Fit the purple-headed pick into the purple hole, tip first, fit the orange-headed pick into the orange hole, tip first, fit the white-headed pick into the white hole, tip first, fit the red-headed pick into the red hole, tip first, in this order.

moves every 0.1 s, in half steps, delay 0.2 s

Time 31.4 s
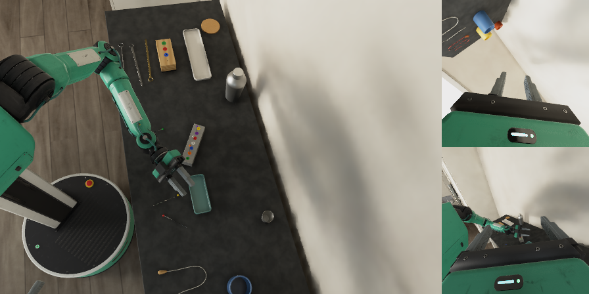C568 R442670244544507590590502456110e359737185 L498758316568501427556435551041e414750439

L511590480480462572500e548522451
L490598477489466573500e550518451
L472600477498470568500e549514453
L455596478505474564500e547510454
L443588480510480560500e546506455
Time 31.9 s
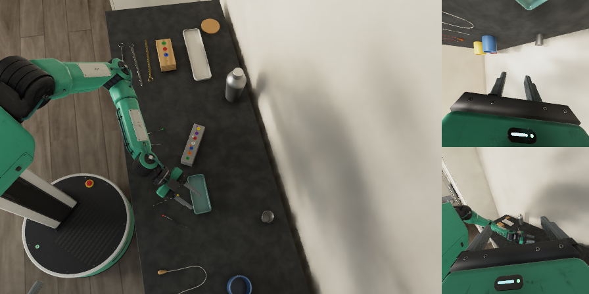C568 R442670244544507590590502456110e359737185 L502780311579538452556487582041e425757426

L434580485513484558500e543506458
L431566491517488551500e537504460
L432554495518490545500e536502462
L438542498518494540500e532500467
L440532501517496533500e528500471
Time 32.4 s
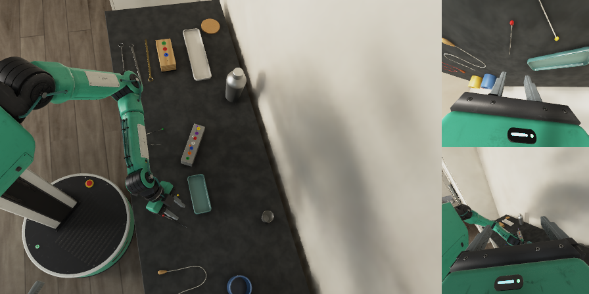C568 R442670244544507590590502456110e359737185 L487802307556578470544503590041e436759415

L450522503517498525500e523498475
L461516504513498521500e517498480
L471510504510498515500e513498484
L481506503507500508500e509500489
L491500502503500503500e506500495
